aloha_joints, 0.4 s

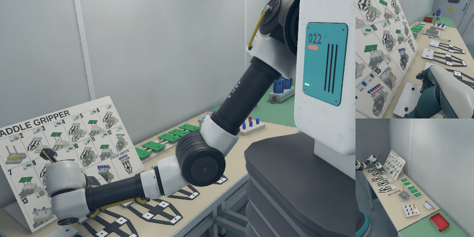R joints 30 5 52 -40 -97 151, 482 -428 894, 29 -40 -87, -80 -60 0, 70, tips 15 -12 123, 15 102 125, 6 44 74, -10 41 66, -22 39 60. Torso joints 463. Base. Camera 365 387 1394, -19 -93 -33, -97 22 -7
[0.524, 0.090, 0.912, -0.694, -1.687, 2.632, 0.73, 0.015, -0.012, 0.123, 0.015, 0.102, 0.125, 0.006, 0.044, 0.074, -0.010, 0.041, 0.066, -0.022, 0.039, 0.060, 0.463, 0.000, 0.000, 0.000]

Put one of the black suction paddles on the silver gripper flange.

[0.531, 0.089, 0.868, -0.692, -1.659, 2.656, 0.74, 0.015, -0.013, 0.123, 0.015, 0.106, 0.123, 0.006, 0.044, 0.075, -0.010, 0.040, 0.065, -0.021, 0.039, 0.060, 0.463, 0.000, 0.000, 0.000]
